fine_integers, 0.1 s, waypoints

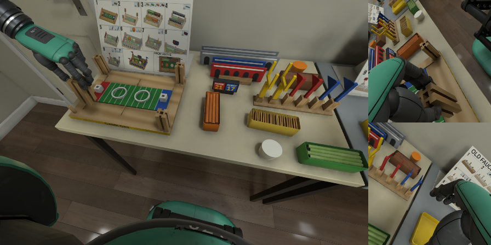R 402 -413 284, 0 0 -100, 100 2 0, 96, tips 15 -12 123, 21 106 124, 4 106 125, -13 107 122, -28 104 102. L 385 387 188, -1 0 -100, -1 100 0, 26, tips 15 -28 125, 22 -70 128, 3 -70 130, -10 -40 66, -21 -39 60. Base. Head 13 48. Camera 139 18 461, 54 15 -83, 22 -97 -3
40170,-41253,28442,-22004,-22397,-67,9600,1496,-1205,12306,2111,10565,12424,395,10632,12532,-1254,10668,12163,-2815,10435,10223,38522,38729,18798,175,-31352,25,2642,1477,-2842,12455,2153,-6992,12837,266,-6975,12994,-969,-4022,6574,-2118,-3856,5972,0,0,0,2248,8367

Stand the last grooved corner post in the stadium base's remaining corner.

40195,-41255,28449,-22008,-22400,-52,9600,1492,-1200,12307,2113,10562,12425,393,10631,12533,-1256,10666,12164,-2816,10434,10224,38933,49084,17358,-74,-31215,-20,1235,1515,-4164,12107,2126,-6405,12725,308,-6410,12849,-975,-4039,6633,-2089,-3947,5924,-4,42,2,2248,8368
